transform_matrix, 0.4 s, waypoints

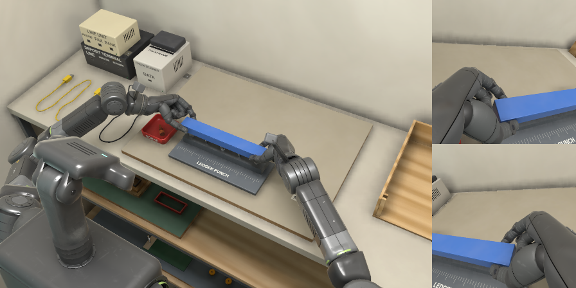R 564 -100 965, -1 77 -64, 100 2 0, 17, tips 16 24 124, 16 69 125, 7 45 63, -10 43 56, -22 42 51. L 561 124 964, 1 -77 -64, -100 -1 0, 17, tips 17 -24 124, 16 -68 125, 7 -45 63, -10 -43 56, -22 -41 51. Base. Camera -140 -473 1876, 55 40 -74, 53 -84 -6
right matrix: -0.015 1.000 -0.013 0.564 0.641 0.020 0.768 -0.100 0.768 0.003 -0.641 0.965; gripper: 0.017; thumb: 0.016 0.024 0.124; index: 0.016 0.069 0.125; middle: 0.007 0.045 0.063; ring: -0.010 0.043 0.056; little: -0.022 0.042 0.051
left matrix: 0.005 -1.000 0.006 0.561 -0.642 -0.008 -0.767 0.124 0.767 0.000 -0.642 0.964; gripper: 0.017; thumb: 0.017 -0.024 0.124; index: 0.016 -0.068 0.125; middle: 0.007 -0.045 0.063; ring: -0.010 -0.043 0.056; little: -0.022 -0.041 0.051
base: 0.000 0.000 0.000

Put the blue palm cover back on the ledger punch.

right matrix: -0.013 1.000 -0.013 0.565 0.643 0.019 0.766 -0.099 0.766 0.001 -0.643 0.968; gripper: 0.002; thumb: 0.018 0.045 0.118; index: 0.018 0.048 0.119; ring: -0.010 0.042 0.056
left matrix: 0.012 -1.000 0.012 0.562 -0.642 -0.017 -0.766 0.125 0.766 0.001 -0.642 0.967; gripper: 0.003; thumb: 0.018 -0.045 0.118; index: 0.018 -0.048 0.119; ring: -0.010 -0.042 0.056
